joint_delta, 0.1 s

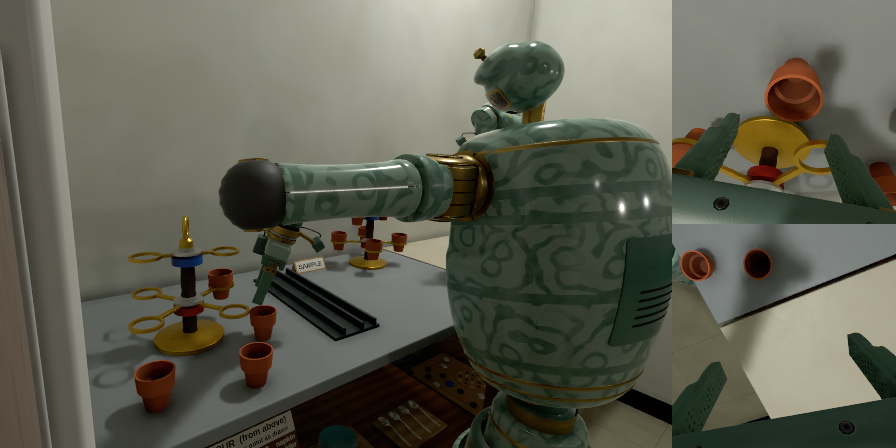R joints 128 59 -92 107 -120 134 -89, 453 -298 317, 1 0 -100, 100 0 1, 110. L joints 105 94 -105 133 97 -107 144, 363 462 108, 14 32 -94, -93 36 -2, 78. Torso joints 255. Base. Camera -361 701 408, 85 -49 -20, -49 -87 4

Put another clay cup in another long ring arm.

L495499497498493506503500
